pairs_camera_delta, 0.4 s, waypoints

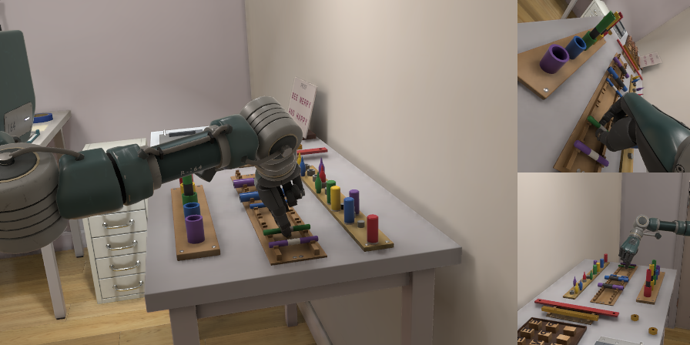R 42 91 878, 31 89 33, -18 -29 94, 0, tips 15 37 124, 16 57 125, 6 44 71, -10 40 62, -21 39 56. Base. Camera 1177, -7 -95 -30

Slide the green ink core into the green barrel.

position x=-8 y=-30 z=-1 rotation rx=+2.5 ry=+1.2 rz=+9.6 grip=+1 thumb thumb_x=+1 thumb_y=+8 thumb_z=-2 index index_x=+1 index_y=-9 index_z=-3 middle middle_x=+0 middle_y=+0 middle_z=-4 ring ring_x=+0 ring_y=+0 ring_z=-4 little little_x=+0 little_y=+0 little_z=-3 | base forward=+0 left=+1 turn_left=+0.0
